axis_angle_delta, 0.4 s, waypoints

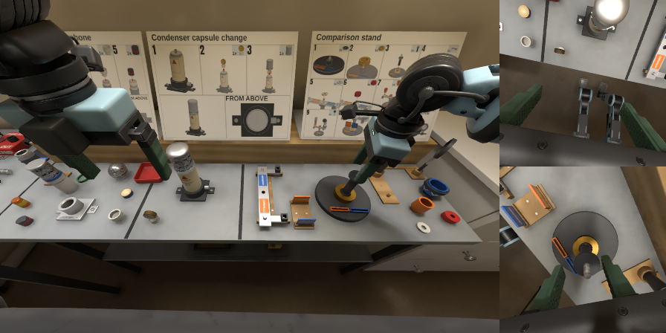R 494 -271 146, 1 1 -100, 95 -31 1, 52. L 383 199 262, 0 0 -100, 0 -100 0, 110. Base. Head 1 49. Camera 217 1 465, 66 1 -75, 2 -100 0

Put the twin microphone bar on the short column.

right position: -0.1 8.9 -0.1; rotation: -0.01 0.00 1.00 40.0
left position: 0.0 0.0 0.0
head: 0.1 -0.1
